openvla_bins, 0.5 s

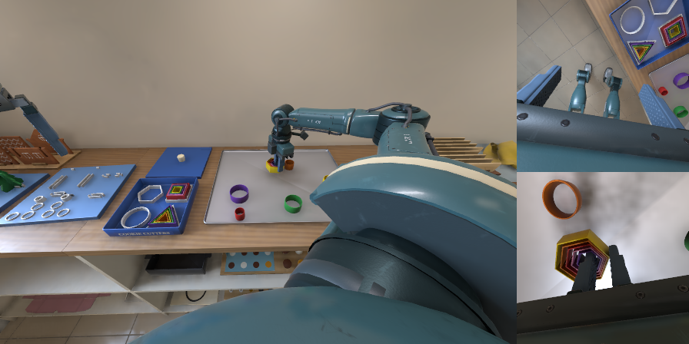R 81 -21 688, 0 77 64, 39 59 -71, 19. L -385 -14 263, 0 77 64, 70 -46 55, 110. Base. Head -46 40. Camera 482, 0 -76 -64

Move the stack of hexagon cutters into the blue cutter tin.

128 113 115 128 128 128 40 128 128 128 128 128 128 255 128 128 128 128 128
